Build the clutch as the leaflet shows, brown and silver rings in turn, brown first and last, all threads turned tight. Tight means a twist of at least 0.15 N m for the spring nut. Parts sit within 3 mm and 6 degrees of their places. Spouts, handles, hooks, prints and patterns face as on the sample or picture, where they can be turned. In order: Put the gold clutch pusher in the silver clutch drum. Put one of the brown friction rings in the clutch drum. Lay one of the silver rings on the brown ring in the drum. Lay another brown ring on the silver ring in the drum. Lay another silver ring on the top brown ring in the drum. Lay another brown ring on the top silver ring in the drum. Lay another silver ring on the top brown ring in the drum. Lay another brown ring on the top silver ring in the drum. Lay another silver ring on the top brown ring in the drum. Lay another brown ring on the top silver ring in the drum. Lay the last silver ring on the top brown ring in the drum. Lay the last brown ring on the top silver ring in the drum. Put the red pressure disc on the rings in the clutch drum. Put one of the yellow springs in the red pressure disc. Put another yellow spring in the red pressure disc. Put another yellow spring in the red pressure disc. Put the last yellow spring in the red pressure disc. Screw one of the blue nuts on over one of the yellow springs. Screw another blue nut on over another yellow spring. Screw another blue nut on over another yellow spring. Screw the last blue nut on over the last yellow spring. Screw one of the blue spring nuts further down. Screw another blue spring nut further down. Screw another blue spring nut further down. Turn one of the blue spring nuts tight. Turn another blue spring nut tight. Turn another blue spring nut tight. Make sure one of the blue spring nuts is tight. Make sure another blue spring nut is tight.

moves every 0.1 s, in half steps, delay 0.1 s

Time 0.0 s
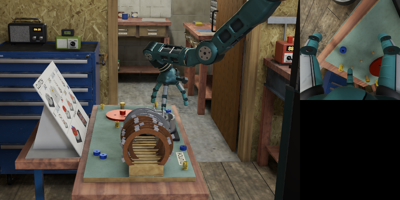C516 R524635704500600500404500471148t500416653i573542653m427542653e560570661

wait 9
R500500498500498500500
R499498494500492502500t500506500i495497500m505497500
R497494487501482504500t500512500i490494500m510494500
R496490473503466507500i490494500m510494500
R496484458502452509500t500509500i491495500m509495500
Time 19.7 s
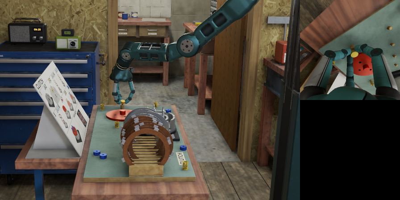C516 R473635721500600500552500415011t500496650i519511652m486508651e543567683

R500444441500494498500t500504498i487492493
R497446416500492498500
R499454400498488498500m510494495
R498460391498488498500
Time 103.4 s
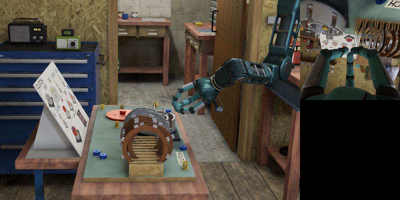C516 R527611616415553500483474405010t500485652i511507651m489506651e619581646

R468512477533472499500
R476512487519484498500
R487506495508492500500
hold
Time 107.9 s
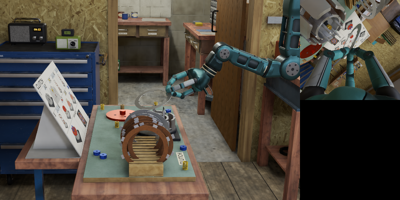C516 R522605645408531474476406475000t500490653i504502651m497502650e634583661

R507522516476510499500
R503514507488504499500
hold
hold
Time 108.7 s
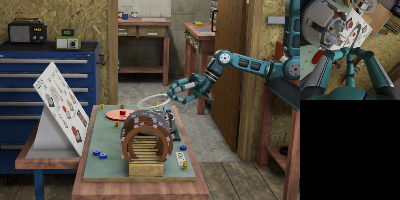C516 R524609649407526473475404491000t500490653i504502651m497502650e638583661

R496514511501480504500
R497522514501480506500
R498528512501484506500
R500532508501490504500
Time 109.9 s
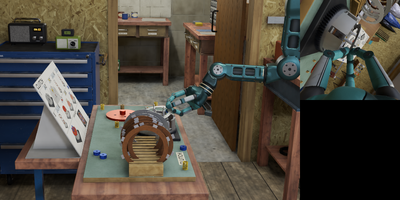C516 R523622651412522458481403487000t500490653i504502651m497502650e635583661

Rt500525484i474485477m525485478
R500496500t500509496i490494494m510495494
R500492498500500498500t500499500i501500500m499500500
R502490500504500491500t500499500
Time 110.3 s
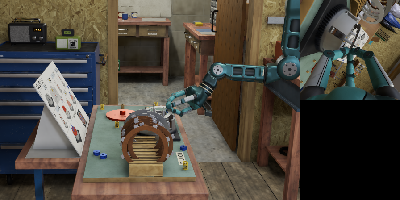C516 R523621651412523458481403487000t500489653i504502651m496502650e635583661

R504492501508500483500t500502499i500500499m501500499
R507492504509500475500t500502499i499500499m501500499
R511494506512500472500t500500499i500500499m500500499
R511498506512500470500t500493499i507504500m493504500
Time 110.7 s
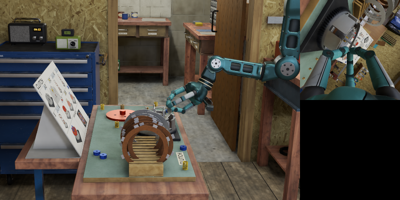C516 R524620651416537460468407482002t500487653i507504652m494503651e633583661

R509504504512500470500t500498499i503502500m497502500
R505508503513500468500t500494499i507504500m493504501
R502510502512500470500t500498500i504502501
R496514499512500472500t500493500i508505501m491505501
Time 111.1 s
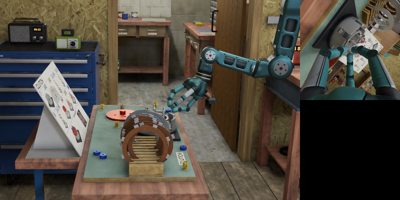C516 R526622653426557464449418474013t500483652i512507652m489507651e626583662

R495520497512500474500t500498500i504502501m496503501
R493522496508500479500t500493500i507504500m492504501
R495522497505500485500t500492500i508504500m492505500
R496522497504500491500m493504500
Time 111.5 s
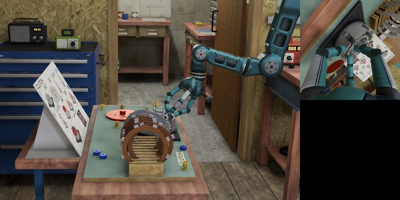C516 R525626652437571469436430468027t500477652i518511652m481511652e617581662

R498518500t500497500
R500514500
R500508500
hold
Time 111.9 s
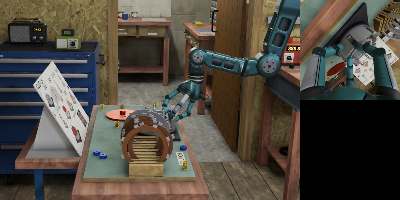C516 R525630652439573470434432467039t500472652i524514653m476514652e614581662

hold
hold
R502494500499500504500
R504486501497502505500
R511472494492506509500
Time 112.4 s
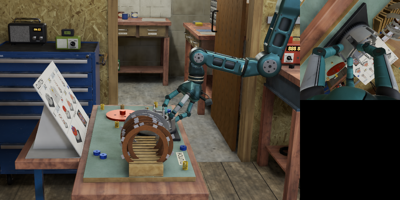C516 R525629652438572470435431468040t500472652i524514653m476514652e615581662

R516458483486512507500t500503500i497498500m502499500
R518446461481524504500t500508500i492496500m507496500
R515440438474536499500t500504500i497498500m503498500
R506446413471548492500t500509497i488493495m512493495
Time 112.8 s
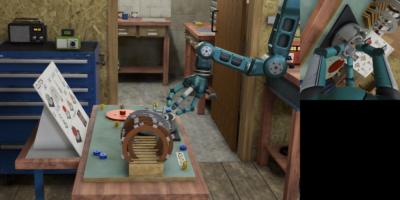C516 R528620647431567471435426484031t500476652i520512653m479512652e620582661

R495454397468554485500t500502500i498499500m501499500
R485460385467556481500t500504501i497498501m503498501
R480466381468556479500i500500502
R476468379468558477500t500503501m502499501
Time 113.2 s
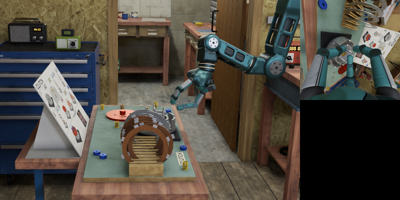C516 R527610625429569483429434526022t500481652i516509652m483510652e617581657

R475468376468560475500t500512494i484491491m515491492
R475468376467560475500t500501500i499500500m502499500
R473470376467558475500
R472472380468558475500
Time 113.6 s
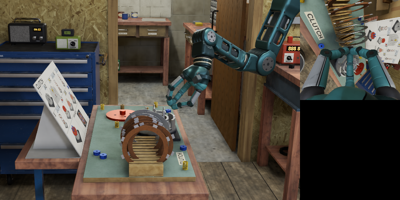C516 R522604600438578495440456567006t500487651i509505649m491505650e604576645

R472474382468558475500t500498501
R471480386468558475500
R468488389468556475500
R467500403472548478500
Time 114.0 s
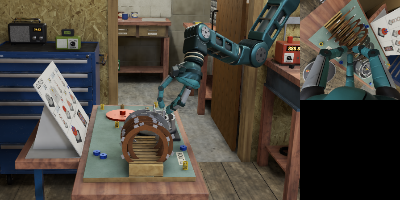C516 R517600576452588500468482593016t500484653i514508652m486508652e592566631

R468508420477540481500
R473514445484530487500
R480512467489518494500
R488510487494508499500
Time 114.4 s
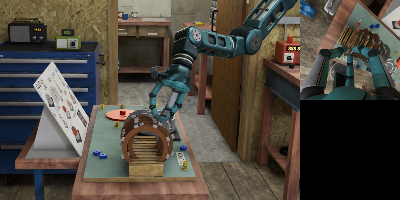C516 R512602560464593499492498600016t500484653i514508652m486508652e583553620

hold
hold
R500500502500500500500
hold
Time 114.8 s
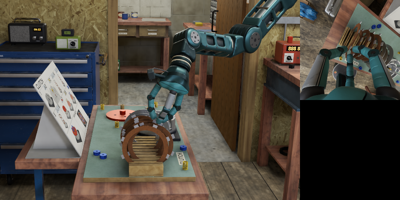C516 R511602559464593498494500600016t500484653i514508652m486508652e582551619

hold
R500504502500500502500
R502508502499500506500
R505514503499500512500
R505520503499500516500
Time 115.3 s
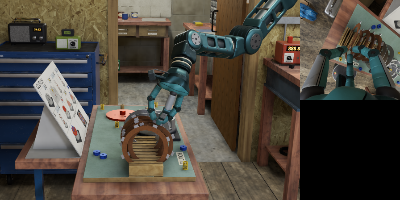C516 R511603560462592498494500600016t500484653i514508652m486508653e583552620

R503526505499500516500
R497528504499500514500
R492526500
R490524500t500503500i498499500m502499500
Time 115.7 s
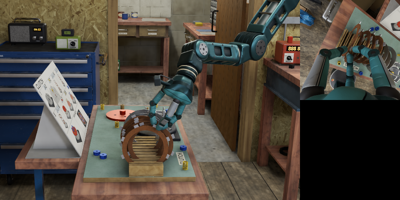C516 R511608560452588497494500600016t500484653i514508652m486508653e588558622

R490516500500502502500t500506500i496498500m504497500
R494512501
Rt500506500i496497500m504498500
Rt500501500i496497500
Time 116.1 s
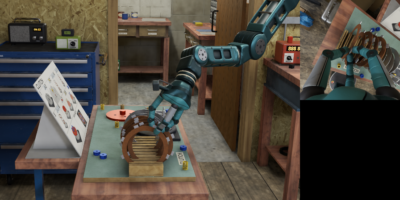C516 R510611560451587498495500600007t500488653i511506653m490506652e587557621

R497504504i495497500m499501500
Rt500500499i495497500
Rt500503499i499499499m501500500
Rt500515493i485492490m514492492
Rt500526484i473484476m527484479
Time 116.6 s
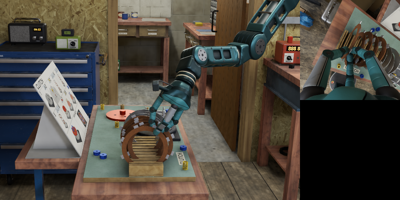C516 R509611560451587498495500600004t500488653i508504653m491505652e587557621

Rt500533476i464479464m535480466
R498500502i466480466m533481468
R500494502i467481467m532481469
R500484502t500531477
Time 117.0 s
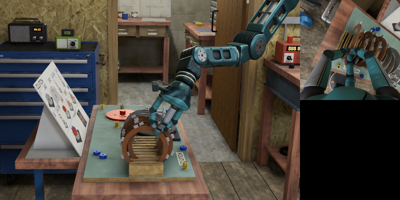C516 R509612560451587498495500600000t500490652i505503651m494503650e587557621

R500470502i467481468
R500454500500498500500
R503436496500498502500
R504418493501496506500
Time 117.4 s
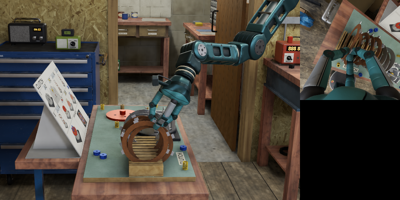C516 R509606560451587497495500600000t500490652i505503651m494503650e587557622

R509404488501492513500
R511396486503488517500
R515398497510480522500
R518406514517474528500
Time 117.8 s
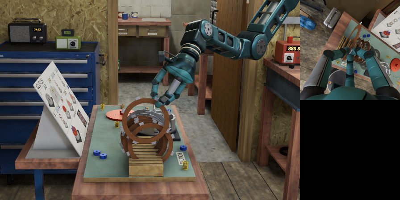C516 R511587558445583495489499599000t500490652i505503651m494503650e588557620

R522432541526470532500i468480468m531480469
R523460566533466536500i468480468m531480469
R520494590540464535500i468480468m531480469
R519520606542466531500i468480468m531480469
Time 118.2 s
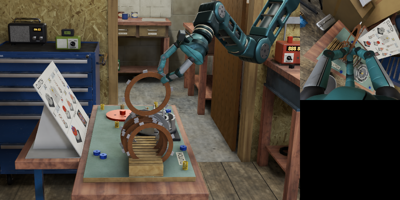C516 R514572565429570494471478593000t500490652i505503651m494503650e592562623

R517540614543468527500i468480468m531480469
R515550614542470525500i468480468m531480469
R515554615542472525500i468480468m531480470
R515556615542472523500i468480468m531480470
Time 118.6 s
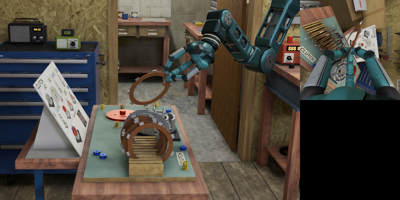C516 R518578587417556494459446573000t500490652i505503651m494503650e602573637

R515556615543474521500i468480468m531480470
R515554615541474521500i468480468m531480470
R515554615541474521500i468480469m531480470
R513554613541474519500i468480469m531480470
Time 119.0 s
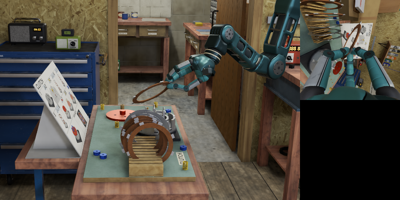C516 R520589611411544492457422545000t500490652i505503651m494503650e616581651

R512556609539476518500i468480469m530480470
R511554602539478516500i468480469m530479470
R511554592536482516500i468480469m530479470
R510550578530484512500i468480469m530479470
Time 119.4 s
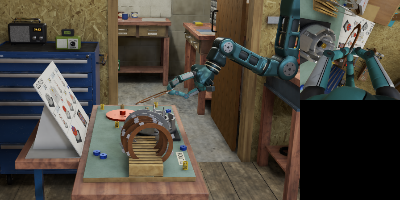C516 R523600634407535486463408514000t500490652i505503651m494503650e631583660

R507540555521490508500t500532477i468479469m530479470
R503526535515494505500i468479469m530479470
R501512516i469479469m530479470
R501504504i469479469m530479470
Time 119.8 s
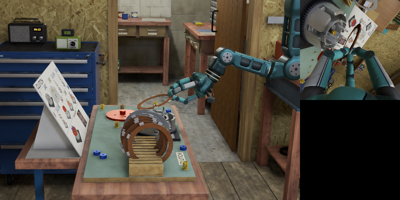C516 R524608647406531484469405496000t500490652i505503651m494503650e638583661

Ri469479469m530479470
Ri469479469m530479470
Ri469479469m530479470
R500504500500500502500i469479469m530479470
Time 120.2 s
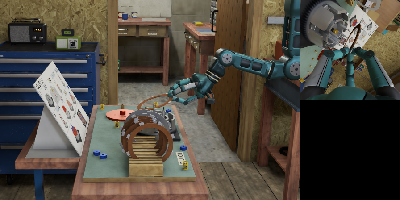C516 R525609647406531484469405494000t500490652i505503651m494503650e638583661

R500510500i469479468m530479470
R500520502499498504500t500532476i469479469m530479470
R500528502499498506500i469479469m530479470
R502536502498498508500i469479469m530479470
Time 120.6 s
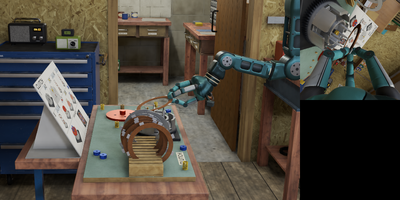C516 R524612647406529483471404495000t500490652i505503651m494503650e639583661

R502538500498498508500i469479469m530479470
R500536500501498506500i469479469m530478470
R500528500501498504500i469479469m530478470
R498520500i469479469m529478470
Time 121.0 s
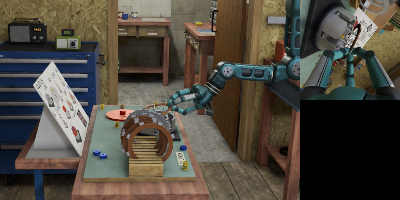C516 R524619647405525482476403494000t500490652i505503651m494503650e641583661

R498514500i469479469m529478470
R498508500i469479469m529478470
R500504500i469479469m529478470
Ri469479469m529478470
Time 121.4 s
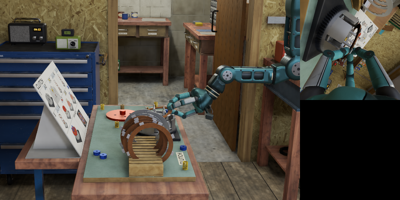C516 R524622647405524481476403494000t500490652i505503651m494503650e640583661

Rt500525483i476483478m524483479
R500496500t500509495i491494494m509493494
R500492500t500499500i501500500m499500500
R500490500502500490500t500499500
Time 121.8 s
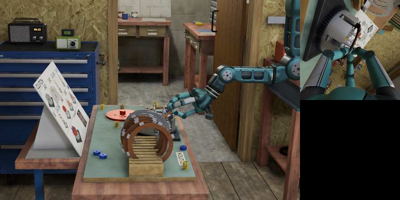C516 R524622647405524481476403494000t500489652i506504652m494503651e640583661

R504492501502500480500t500501500
R508492502503500474500t500501499i500500499m500500499
R514496503506500471500t500500498i501501499m499501499
R514498503507500469500t500493498i508504500m493504500
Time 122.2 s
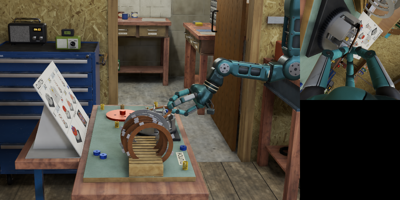C516 R525620648409538482463407492004t500487653i508504652m492504651e638583661

R512504502507500469500t500497499i504502500m497502501
R506508501507500469500t500493500i508505501m493504502
R502510498507500469500t500497501i505503501
R496514499504500470500t500492501i509505501m490506501
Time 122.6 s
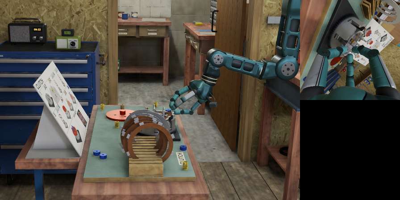C516 R528622648420558484443418488016t500481652i514508652m487508652e630583661

R494520499504500472500t500498500i503502500m496503500
R492522498505500478500t500494500i507504500m493504500
R494522499503500484500t500495500i506503500m494503500
R496520499502500492500
